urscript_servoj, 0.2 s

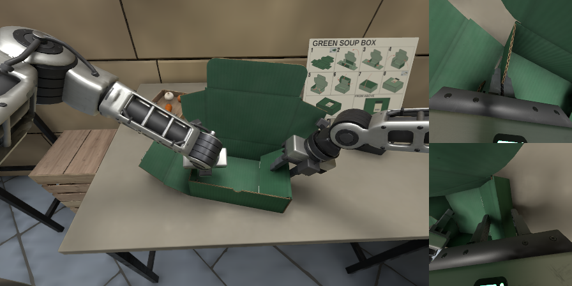R joints 99 41 -123 105 92 -40 60, 455 -115 63, 16 35 -92, 4 -94 -35, 46. L joints 93 22 -126 108 49 -67 117, 464 110 26, 49 13 -86, 24 -97 -1, 3. Torso joints 431. Base. Head 11 46. Camera 119 15 485, 69 13 -72, 19 -98 0
servoj([1.7258, 0.7069, -2.1438, 1.8242, 1.6122, -0.6957, 1.0471]) # right
rq_move(149) # right
servoj([1.6302, 0.3848, -2.2010, 1.8845, 0.8523, -1.1691, 2.0470]) # left
rq_move(249) # left
set_torso([0.431])
set_base([0.000, 0.000, 0.0000])
set_head([0.1902, 0.7992])

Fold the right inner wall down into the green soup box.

servoj([1.7354, 0.6257, -2.1757, 1.8580, 1.3566, -0.7756, 1.3204]) # right
servoj([1.6137, 0.3853, -2.2129, 1.8911, 0.8019, -1.1691, 2.0834]) # left
rq_move(247) # left
set_base([0.000, 0.000, 0.0003])
set_head([0.1891, 0.7963])
